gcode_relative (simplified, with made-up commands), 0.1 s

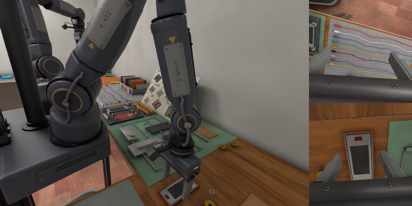R 222 -445 34, 0 1 -100, 15 99 1, 72. L 321 481 365, 0 0 -100, 0 100 0, 110. Base. Camera -60 -624 408, 66 66 -35, 72 -69 4

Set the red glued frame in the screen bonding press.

T1 G91 G1 X1.5 Y-0.4 Z-1.2
